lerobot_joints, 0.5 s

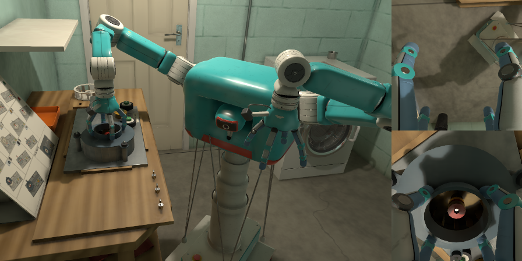R joints 121 76 -109 110 -65 76 -14, 436 -294 98, 1 0 -100, -46 -89 0, 86, tips 0 -50 124, 49 0 123, 0 49 123, -49 0 123. L joints 105 75 -65 109 -62 105 -27, 394 262 209, 0 0 -100, 0 -100 0, 126, tips 0 73 123, 73 0 123, 0 -73 123, -73 0 123. Torso joints 339. Base. Camera 1054 435 603, -75 -46 -47, -55 83 6
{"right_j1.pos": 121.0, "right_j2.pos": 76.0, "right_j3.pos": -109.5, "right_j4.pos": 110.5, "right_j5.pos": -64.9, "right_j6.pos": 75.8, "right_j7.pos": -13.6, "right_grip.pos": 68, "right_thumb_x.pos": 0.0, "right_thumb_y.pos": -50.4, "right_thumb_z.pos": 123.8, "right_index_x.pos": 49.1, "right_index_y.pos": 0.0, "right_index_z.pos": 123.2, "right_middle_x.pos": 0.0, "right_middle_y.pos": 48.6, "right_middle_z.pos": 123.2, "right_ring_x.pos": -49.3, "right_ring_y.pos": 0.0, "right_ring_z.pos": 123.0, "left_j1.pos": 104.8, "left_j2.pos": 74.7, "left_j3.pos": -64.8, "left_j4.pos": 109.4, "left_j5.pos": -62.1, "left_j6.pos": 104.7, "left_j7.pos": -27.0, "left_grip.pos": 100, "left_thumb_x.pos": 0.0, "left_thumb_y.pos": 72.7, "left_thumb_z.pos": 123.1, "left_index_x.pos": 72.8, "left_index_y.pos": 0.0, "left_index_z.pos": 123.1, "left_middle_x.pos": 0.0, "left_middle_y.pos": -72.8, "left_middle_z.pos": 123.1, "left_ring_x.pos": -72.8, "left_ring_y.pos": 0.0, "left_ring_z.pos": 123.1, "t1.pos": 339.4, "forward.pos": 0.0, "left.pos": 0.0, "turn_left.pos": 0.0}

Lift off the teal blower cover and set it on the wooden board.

{"right_j1.pos": 123.3, "right_j2.pos": 75.4, "right_j3.pos": -107.3, "right_j4.pos": 107.2, "right_j5.pos": -62.1, "right_j6.pos": 80.2, "right_j7.pos": -14.9, "right_grip.pos": 55, "right_thumb_x.pos": 0.0, "right_thumb_y.pos": -37.5, "right_thumb_z.pos": 122.4, "right_index_x.pos": 21.6, "right_index_y.pos": 0.0, "right_index_z.pos": 118.3, "right_middle_x.pos": 0.0, "right_middle_y.pos": 21.8, "right_middle_z.pos": 118.3, "right_ring_x.pos": -21.2, "right_ring_y.pos": 0.0, "right_ring_z.pos": 118.0, "left_j1.pos": 104.8, "left_j2.pos": 74.7, "left_j3.pos": -64.8, "left_j4.pos": 109.4, "left_j5.pos": -62.1, "left_j6.pos": 104.7, "left_j7.pos": -27.0, "left_grip.pos": 100, "left_thumb_x.pos": 0.0, "left_thumb_y.pos": 72.7, "left_thumb_z.pos": 123.1, "left_index_x.pos": 72.8, "left_index_y.pos": 0.0, "left_index_z.pos": 123.1, "left_middle_x.pos": 0.0, "left_middle_y.pos": -72.8, "left_middle_z.pos": 123.1, "left_ring_x.pos": -72.8, "left_ring_y.pos": 0.0, "left_ring_z.pos": 123.1, "t1.pos": 339.5, "forward.pos": 0.0, "left.pos": 0.0, "turn_left.pos": 0.0}
